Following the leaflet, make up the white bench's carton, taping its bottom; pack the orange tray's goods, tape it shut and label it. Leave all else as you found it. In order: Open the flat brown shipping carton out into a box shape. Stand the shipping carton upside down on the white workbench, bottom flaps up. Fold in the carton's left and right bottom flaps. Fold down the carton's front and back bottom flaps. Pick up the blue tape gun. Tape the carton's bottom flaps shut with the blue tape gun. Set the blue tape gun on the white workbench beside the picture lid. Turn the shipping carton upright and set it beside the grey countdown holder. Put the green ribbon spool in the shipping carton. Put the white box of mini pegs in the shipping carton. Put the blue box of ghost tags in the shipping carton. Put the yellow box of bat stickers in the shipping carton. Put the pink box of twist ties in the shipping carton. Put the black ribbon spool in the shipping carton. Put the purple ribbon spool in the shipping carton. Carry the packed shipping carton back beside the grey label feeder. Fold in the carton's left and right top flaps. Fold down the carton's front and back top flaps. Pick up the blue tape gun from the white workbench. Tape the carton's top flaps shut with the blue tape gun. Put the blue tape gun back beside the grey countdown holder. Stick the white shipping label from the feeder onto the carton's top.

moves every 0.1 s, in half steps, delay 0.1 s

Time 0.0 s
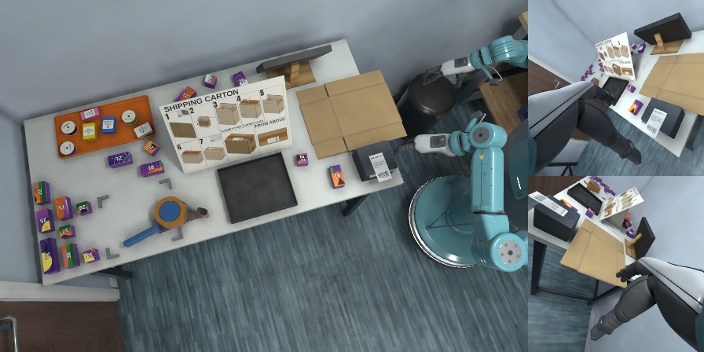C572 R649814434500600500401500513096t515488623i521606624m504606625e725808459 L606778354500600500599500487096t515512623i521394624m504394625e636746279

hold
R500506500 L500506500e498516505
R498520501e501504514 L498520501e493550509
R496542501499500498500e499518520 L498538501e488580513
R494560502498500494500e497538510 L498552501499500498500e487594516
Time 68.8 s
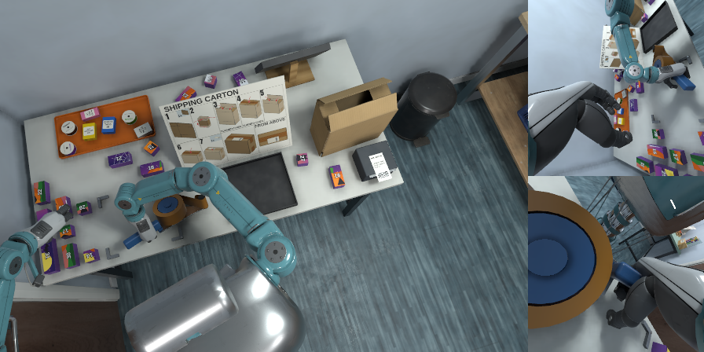C572 R390849304477597504546514412001t504519620i521530580m504539569e452775330 L350770296470593522441500419048t515484624i522422626m505421625e343743199

Rt497513501i497503495m503502492
Rt499515501i496503495m505502491
Ri496503495m505502490
R501500498498500499500i497503495m505502490
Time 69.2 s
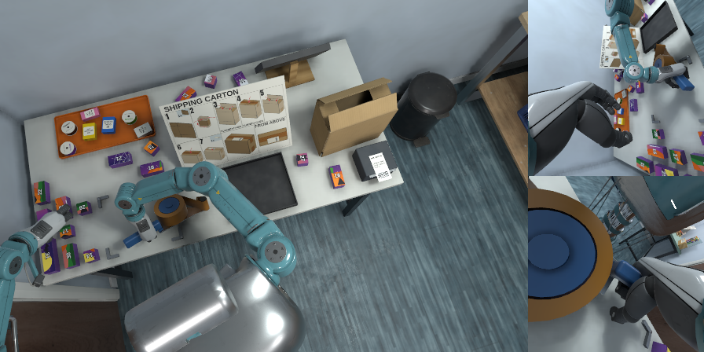C572 R390849304477597504546514412000t501528621i518533576m507538567e452775331 L350770296470593522441500419048t515484624i522422626m505421625e343743199

R501498498i498502495m502502491
R500498500t499503499m500502491
Rt499503499m497502492
hold
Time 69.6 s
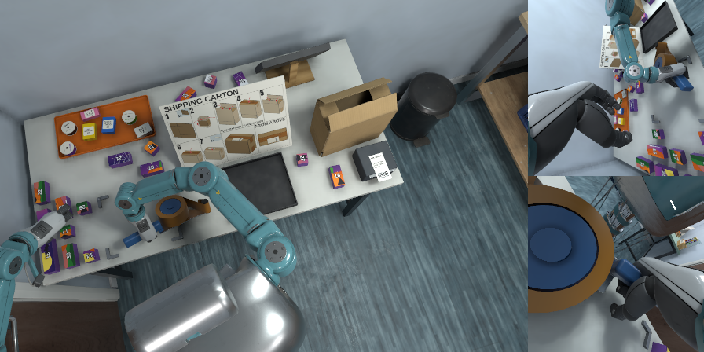C572 R390849304477597503546514412000t503531621i517536573m507537566e452775330 L350770296470593522441500419048t515484624i522422626m505421625e343743199

hold
R522482478498500499500
R543468455495500497500
R554464444
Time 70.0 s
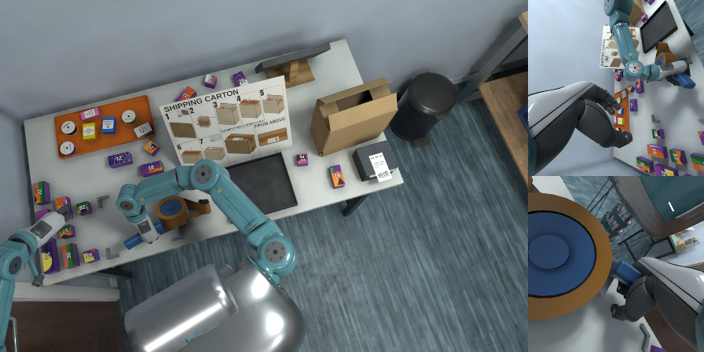C572 R393847301477597502545513412000t501531621i516536572m505537566e454774332 L350770296470593522441500419048t515484624i522422626m505421625e343743199

R557466443
R557468443503498499500
R555470446504498500500
R535480465
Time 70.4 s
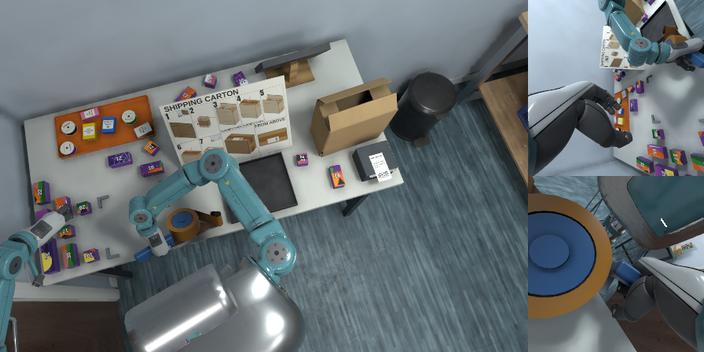C572 R405840289476597502546513412000t501531621i516536572m505537566e461768338 L350770296470593522441500419048t515484624i522422626m505421625e343743199

hold
hold
hold
R500496500502500497500
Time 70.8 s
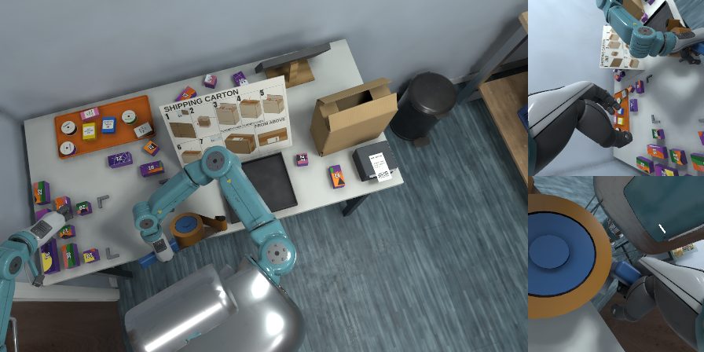C572 R408839286476597502546513412000t501531621i516536572m505537566e462766339 L350770296470593522441500419048t515484624i522422626m505421625e343743199

R500488500e498486496 L503488499e498516508
R500472500504500498500e504478493 L503470499e498522515
R501454498e508470491 L501456498e503514518
R503444499e510464492 L502446497e508502521
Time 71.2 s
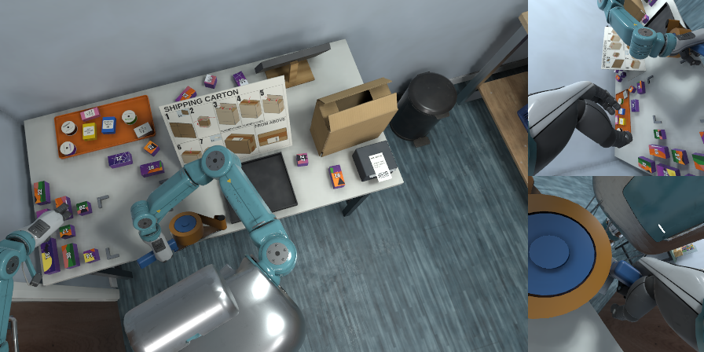C572 R408835286476597503546514412000t501531621i516536572m505537566e463764339 L350766296470593522441500419048t515484624i522422626m505421625e343745201

R501448498e510466492 L501452498e509496519
R500458500e506468490 L499460502e510492515
R499462502e506468490 L499464502e511488513
R500462500e506472490 L500466500e512490514
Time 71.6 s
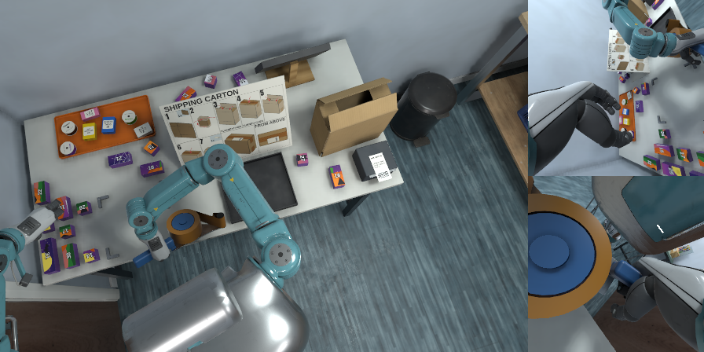C572 R408825286476597503546514412000t501531621i516536572m505537566e465758337 L351756296470593522441500419048t515484624i522422626m505421625e345744205

R500470500e504476489 L499474502e512496514
R500486500502500497500e503492490 L499490502e509508512
Re500502496 Le505512508
hold
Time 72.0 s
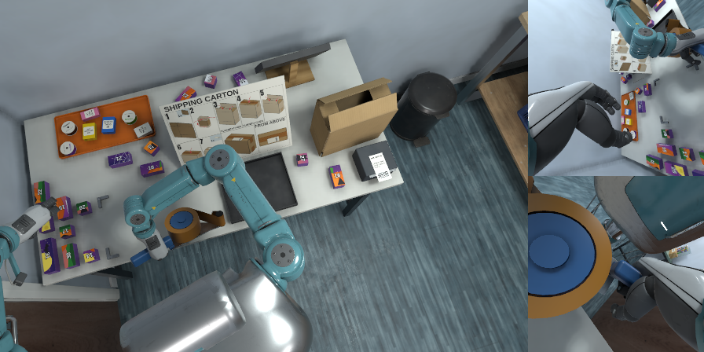C572 R408820286477597503546514412000t501531621i516536572m505537566e466754335 L351752296470593522441500419048t515484624i522422626m505421625e347744208

hold
L500498500
B500499500
B498496499
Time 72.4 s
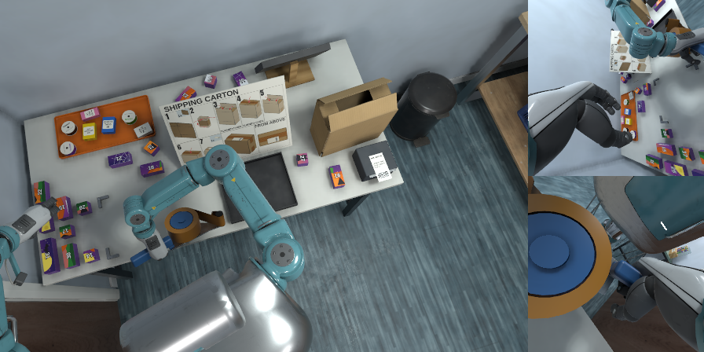C572 R408820286477597503546514412000t501531621i516536572m505537566e466755335 L350752296470593522441500419048t515484624i522422626m505421625e347745208

B496489497
B493481495
B489473493
B486466490
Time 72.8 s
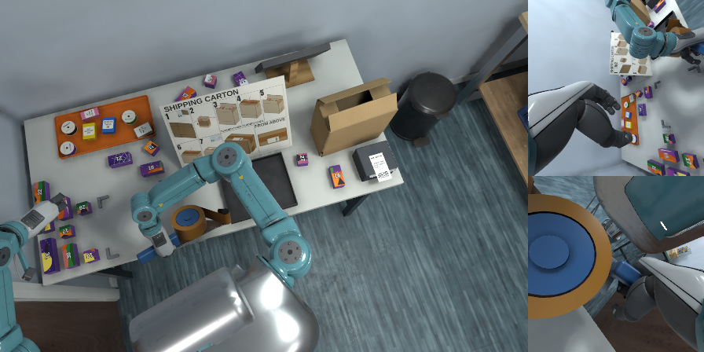C572 R414820289477597503545514412000t501531621i516536572m505537566e471754337 L357752300470593522440500420048t515484624i522422626m505421625e351745211

R503498499 B484460488
B482455487
B480449486
B478445485
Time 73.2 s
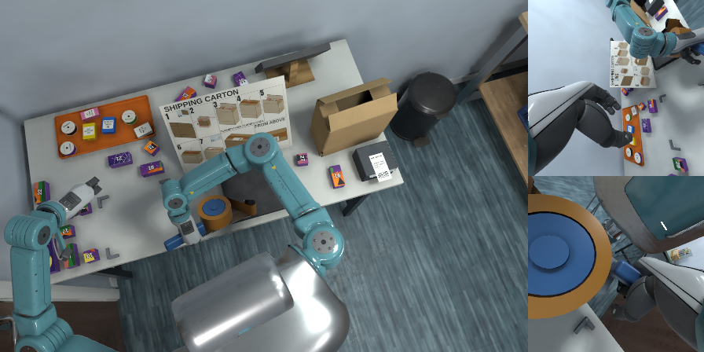C572 R436821299477597504542514410000t501531621i516536572m505537566e493755344 L378752312471593523437500422048t515484624i522422626m505421625e368745222

B477442484
B475439483
B474437482
B474436482
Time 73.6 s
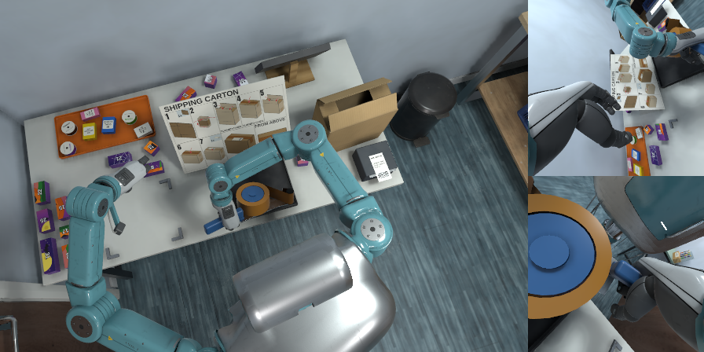C572 R466821312477597505537514408000t501531621i516536572m505537566e524755353 L410752327472593525434500425048t515484624i522422626m505421625e394745238

B475437483
B475438483
B476440483
B477443484
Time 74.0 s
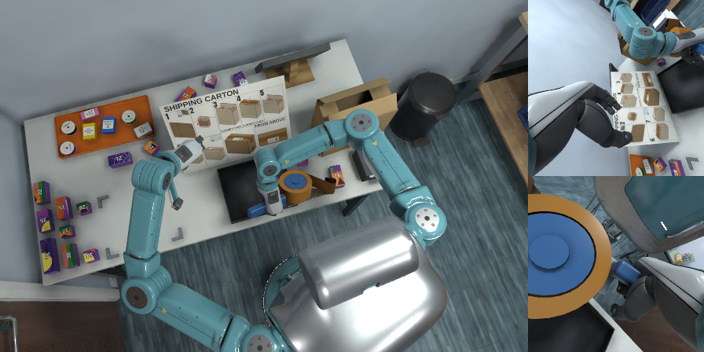C572 R500821323478597507532514406000t501531621i516536572m505537566e560755362 L444752342473593526430500429048t515484624i522422626m505421625e424745254

B479447485
B481451486
B483457488
B485463490
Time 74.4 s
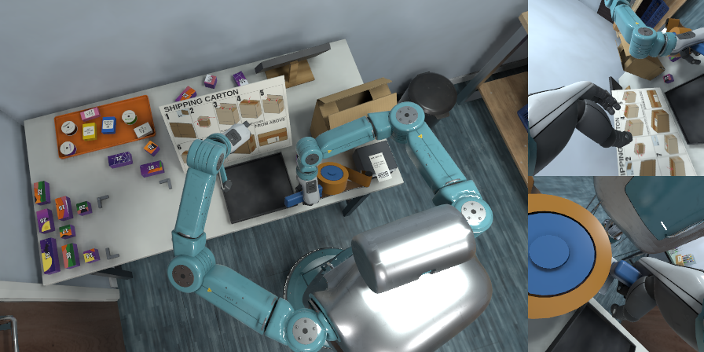C572 R527821331478597508527514405000t501531621i516536572m505537566e591755367 L473752353474593527426500432048t515484624i522422626m505421625e450745266

B488469491
B491476493
B494484496
L496500499 B496492498
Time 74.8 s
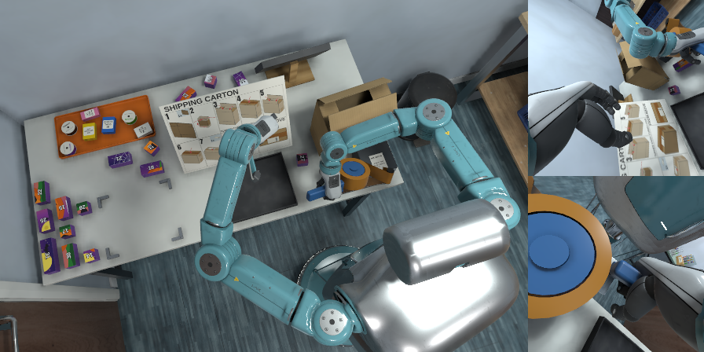C572 R543821335478597508525514404000t501531621i516536572m505537566e609755370 L489752358475593528425500434048t515484624i522422626m505421625e465745273

hold
hold
hold
hold
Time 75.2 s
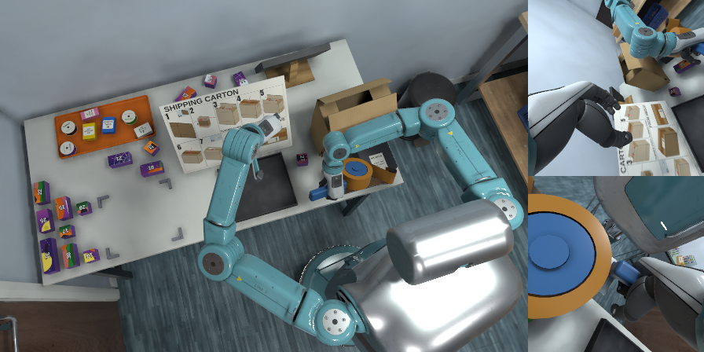C572 R544821335478597508525514404000t501531621i516536572m505537566e611755370 L490752358475593528425500434048t515484624i522422626m505421625e467744273

hold
hold
hold
hold
Lt516494501i500490500m500496501
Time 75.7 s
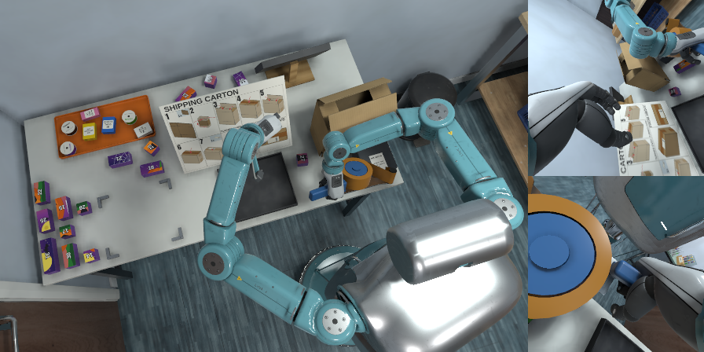C572 R544821335478597508525514404000t501531621i516536572m505537566e611755370 L490752358475593528425500434048t515484624i522422626m505421625e467744273

Lt542472493i501474496m499479502
Lt553449477i504451484m500456498
Lt538433460i504452479m500438483
Lt506435454i503467481m500452480
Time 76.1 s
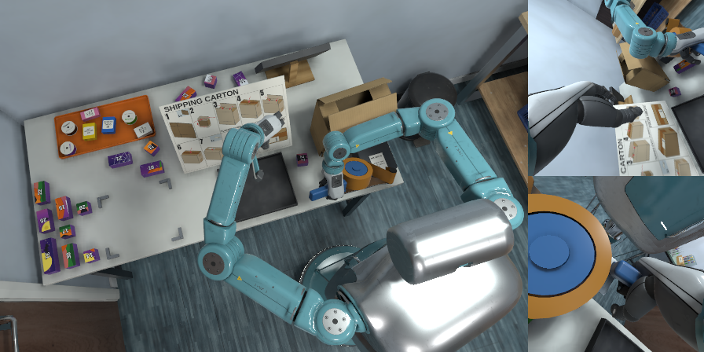C572 R544821335478597508525514404000t501531621i516536572m505537566e611755370 L490752358475593528425500434049t554463620i523396622m504401628e467745273

Lt487455467i502480483m500474484
Lt488479484m500490491
Lt491492495i501493493m500493493
Lt494497500m500494494
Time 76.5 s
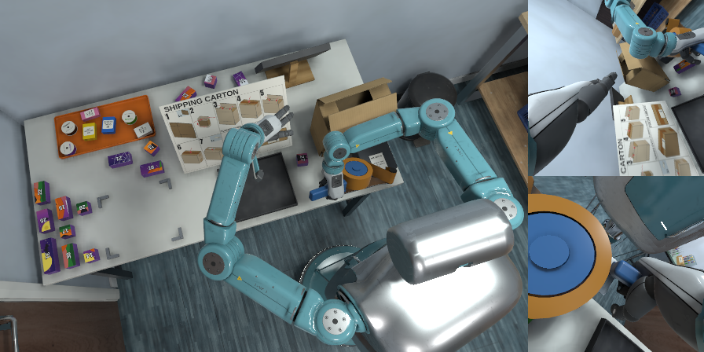C572 R544821335478597508525514404000t501531621i516536572m505537566e611755370 L490752358475593528425500434028t561398574i526358598m504352607e467744273

R499494504501502498500 Lm500495496
R498482514497510497500
R497466529492522498500 Lt501501500
R495450542487532500500e534480513 Lm500500499
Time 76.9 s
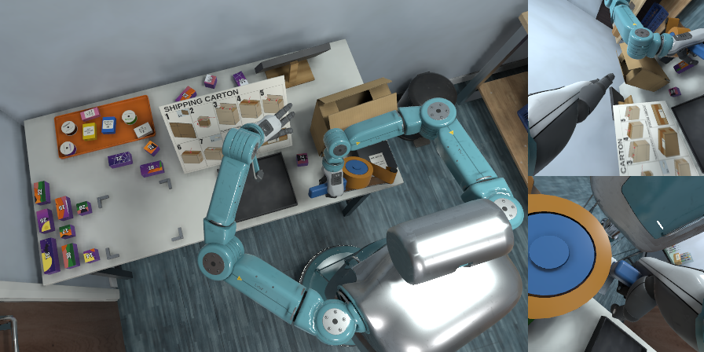C572 R544818337479597507520511403000t501531621i516536572m505537566e612754370 L490752358475593528425500434030t556396574i527356597m504346602e467745273

R495432557482540503500e546476514 Lt499500500m500499498
R496414572477548505500e556470516 Lt499499500
R501400582472554508500e565466514 Lm500499498
R510390589471558512500e576468511 Lm500498497
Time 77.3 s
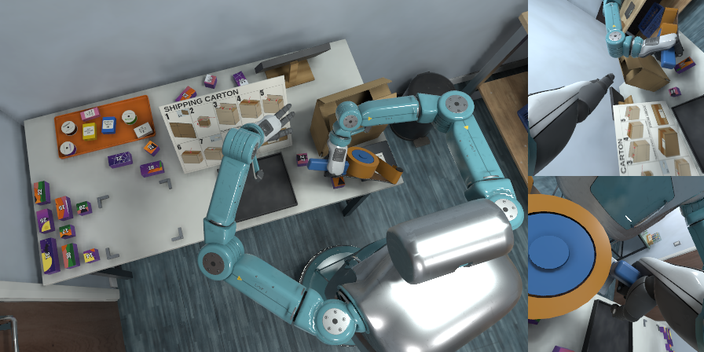C572 R543803350476597500488497401000t501531621i516536572m505537566e622750373 L490752358475593528425500434029t556396574i527356597m504348604e467745273

R519382592469560518500e591472506
R527376593469562524500e599476500 Lm500497497
R538370592469562530500e603478493
R549368589472560535500e610484483 Lm500497496
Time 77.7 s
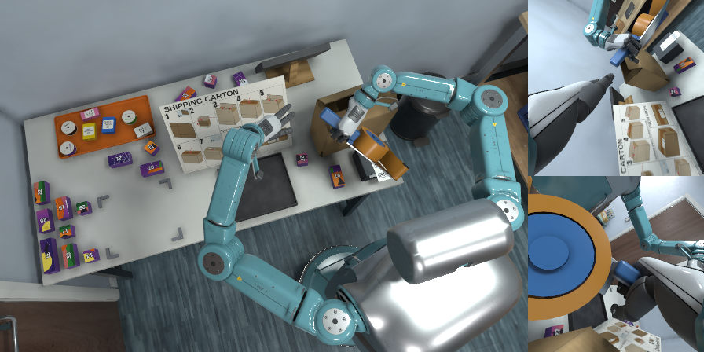C572 R546778370458590492450470419000t501531621i516536572m505537566e640744375 L490752358475593528425500434029t556396574i527356597m504348604e467744273

R561364584477558539500e614486471 Lm500498497
R572364577480558542500e613488462 Lm500500499
R584362573484558545500e612488451 Lm500501501
R597362566489558547500e609492440 Lm500501501
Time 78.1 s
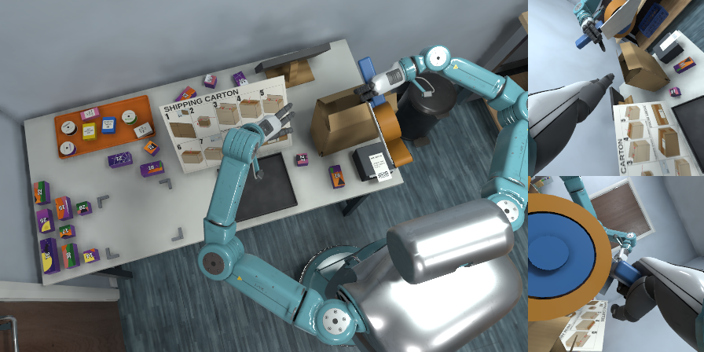C572 R559748388431572503435440453000t501531621i516536572m505537566e665741369 L490752358475593528425500434030t556396574i527356597m504346601e467745273

R608358557495556549500m501504498e604494430
R620360546499552548500i499501498m502505498e592492426
R630364535503550545500i499502497m502506498e584490420
R638370523506548540500m502505497
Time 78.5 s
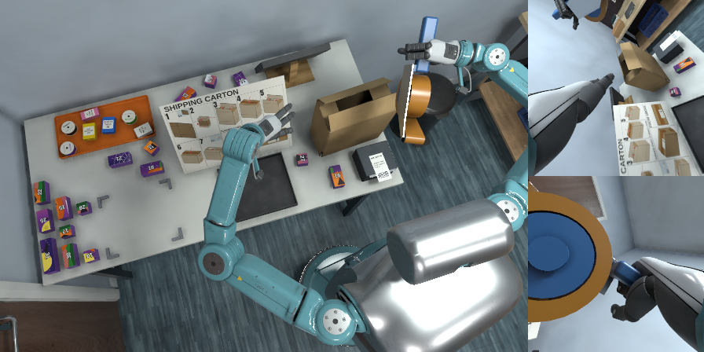C572 R582717401417544533448418478000t501531621i516537572m505539567e687740355 L490752358475593528425500434029t556396574i527356597m504347602e467744273

R642376509509544537500m502504495
R644384495511540533500m502503493e554506421
R643394485512536529500e545514424
R634408475511530524500e537518430
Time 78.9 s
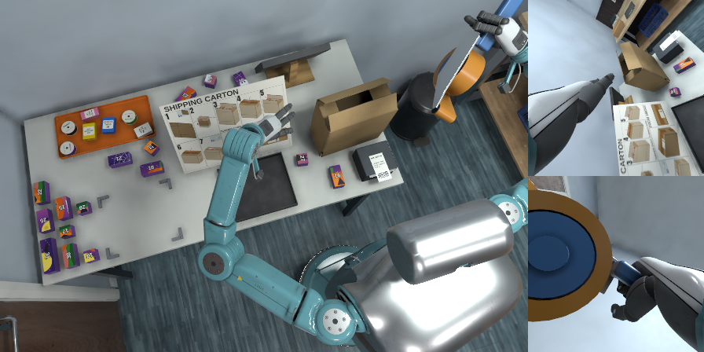C572 R613690403424519562465407485000t501531621i516538571m506539567e701739338 L490752358475593528425500434029t556396574i527356597m504347602e467745273

R616426472509524519500e529512436
R595444471508520515500e522506444
R573458475505516510500
R550470480502510507500
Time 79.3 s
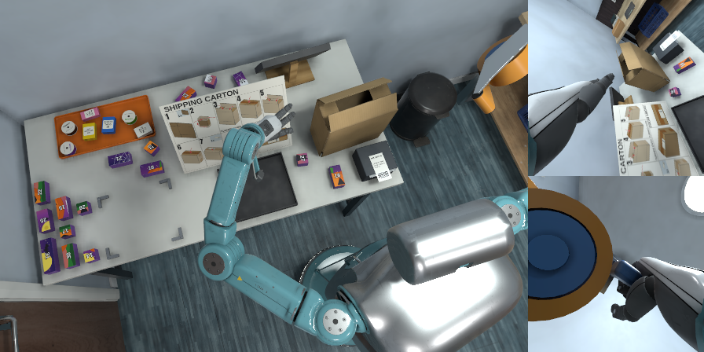C572 R637675398434504575475405483000t501531621i516538571m506539567e707742325 L490752358475593528425500434029t556396574i527356597m504347602e467745273

R527484488501504504500
R510494495
R502498501497502503500
hold
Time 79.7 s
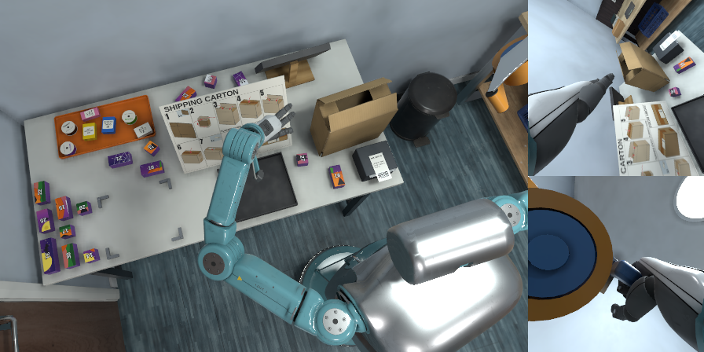C572 R642672396436501577477404482000t501531621i516538571m506539567e708742320 L490752358475593528425500434029t556396574i527356597m504347602e467745273

hold
hold
R500500500497500503500
hold
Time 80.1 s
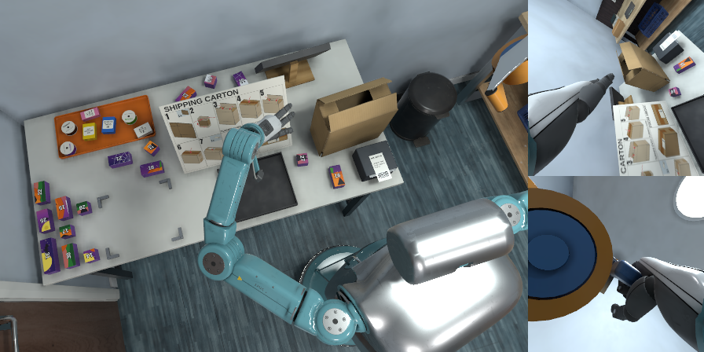C572 R642672396437501577477404483000t501531621i516538571m506539567e709742320 L490752358475593528425500434029t556396574i527356597m504347602e467744273

R500504506496500501500
R499510516496502499500
R498518527494504498500
R499524537495508496500
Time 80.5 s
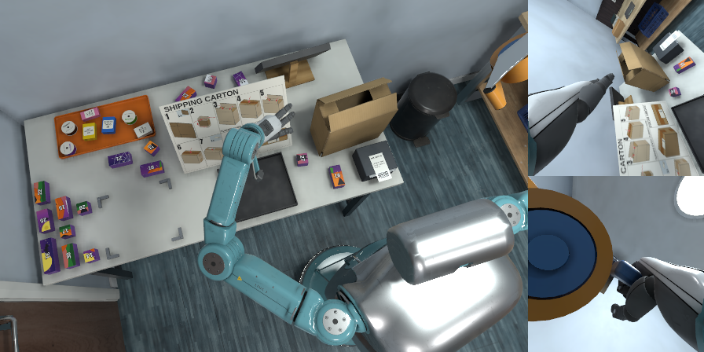C572 R642673398437502578477404484000t501531621i516538571m506539567e708742320 L490752358475593528425500434029t556396574i527356597m504347602e467744273

R498532546495510496500
R498540552493510496500
R499546556491512495500e493512523 Le500500500
R500550559492514493500e493514523
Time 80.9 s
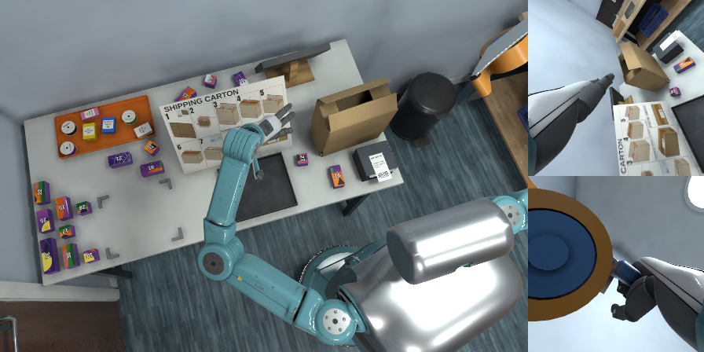C572 R642681408443507582473404489000t501531621i516538571m506539567e707742324 L490752358475593528425500434029t556396574i527356597m504347602e467744273

R502552559492514493500e494510519
R502560559492514493500e493510517 Le501502503
R503562558491516495500
R505566556489516494500
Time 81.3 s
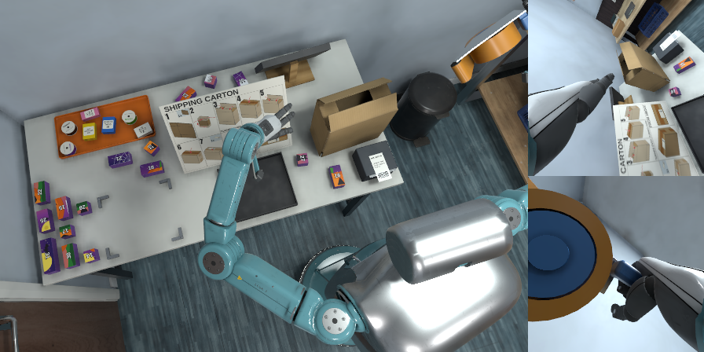C572 R642693421452513587467406496000t501531621i516538571m506539567e705746329 L490752358475593528425500434029t556396574i527356597m504347602e467745273

R506572554489516494500
R505570550489514494500
R507564544489514494500
R507558538491512495500e499500504
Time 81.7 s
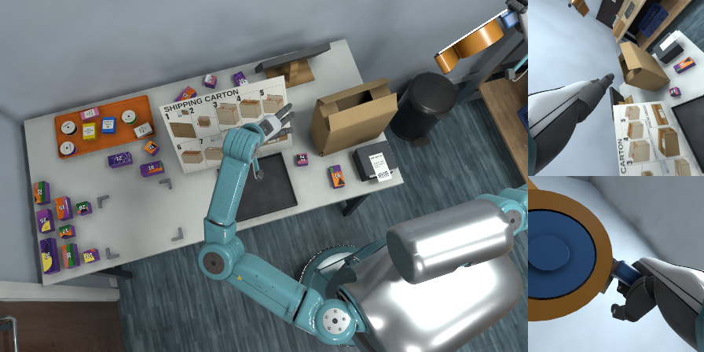C572 R643707432463521591462408506000t501531621i516538571m506539567e704748331 L490752358475593528425500434029t556396574i527356597m504347602e467745273

R507550530493510496500e502490501
R505542523492508498500e505478497
R504540520492508498500e504476499
R507538519494508498500e500476500 Le500500500
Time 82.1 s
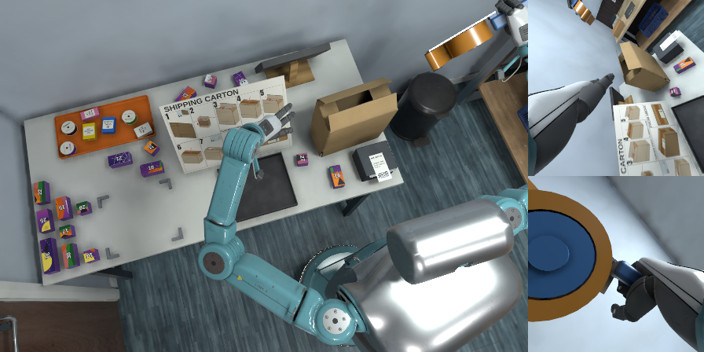C572 R645718438471526592460409512000t501531621i516538571m506539567e704746332 L490752358475593528425500434029t556396574i527356597m504347602e467745273

R509542519494508498500e497478501
R509546519492508499500e499478504 Le499498497
R509550519490508499500e496480505
R508556521490508497500e493482510
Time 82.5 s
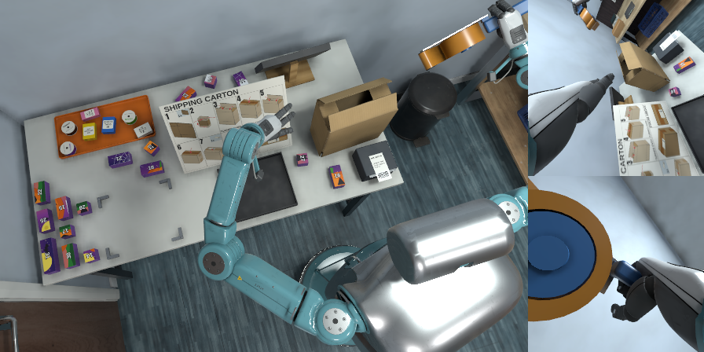C572 R646727443477530593459411518000t501531621i516538571m506539567e704742332 L490752358475593528425500434029t556396574i527356597m504347602e467745273

R510560520490510497500e495486509
R511568518489510496500e493488510
R512574516489510496500e491490514
R512584516487510496500e491496516
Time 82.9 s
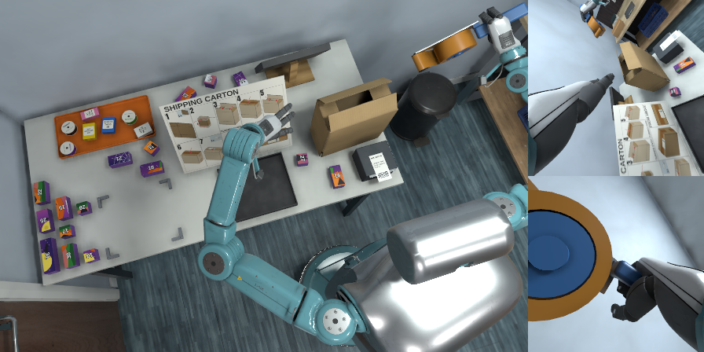C572 R648741447484536592457414526000t501531621i516538571m506539567e703739334 L490752358475593528425500434029t556396574i527356597m504347602e467744273

R515590513487508496500e491500516
R515600507485508495500e491504516
R515602500483506495500
R513598493485504495500
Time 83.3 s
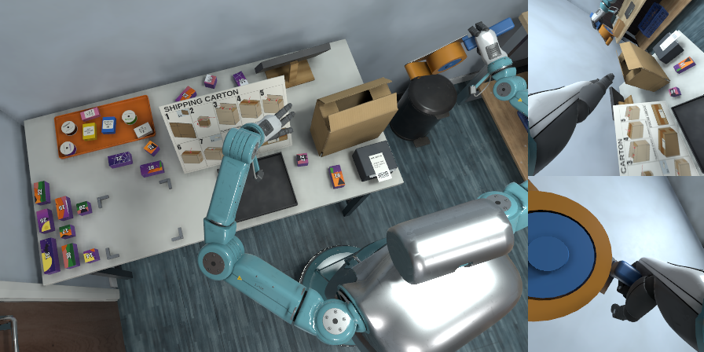C572 R651762449491544589455418536000t501531621i516538571m506539567e701739338 L490752358475593528425500434029t556396574i527356597m504347602e467745273

R512586489487502496500
R511572487488500498500
R508556488490498499500
R503538490492498499500
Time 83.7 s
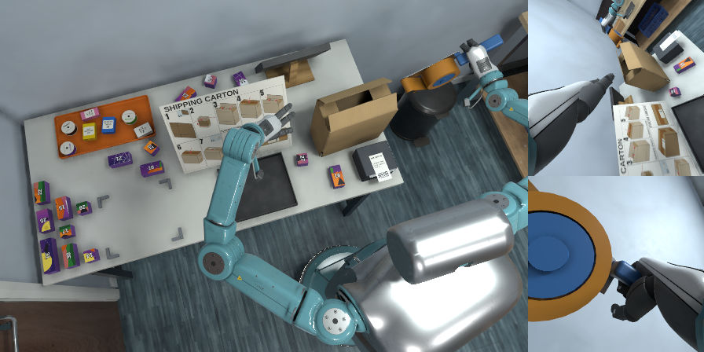C572 R654780447494552585453423543000t501531621i516538571m506539567e700741340 L490752358475593528425500434029t556396574i527356597m504347602e467745273

R502520494494500500500
R501506496
hold
hold
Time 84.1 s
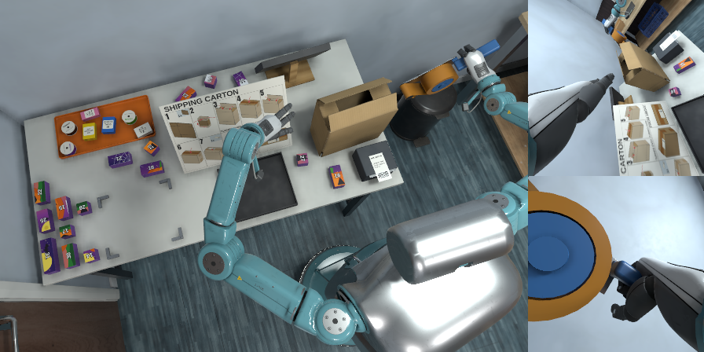C572 R654785446494554584452424545000t501531621i516538571m506539567e699742340 L490752358475593528425500434029t556396574i527356597m504347602e467745273

hold
hold
hold
R499496497
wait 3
R498504499 L538518514504488493500
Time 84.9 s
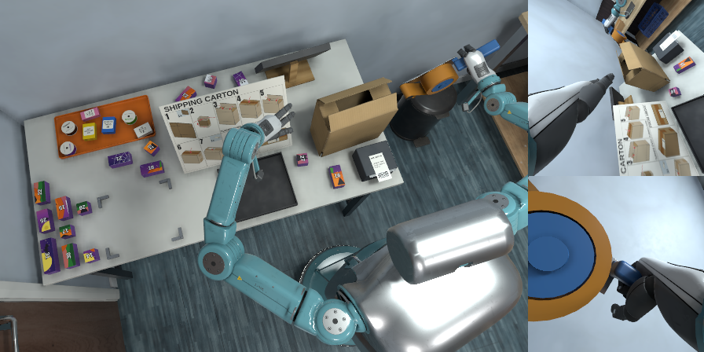C572 R654784446494554584452425545000t501531621i516538571m506539567e700741340 L490752358475593528425500434029t556396574i527356597m504347602e467745273

R498508499 L575538528509474484500
R500512500 L595546532510470480500
R501510498 L595544532512470481500
R501510498 L593544531512470481500
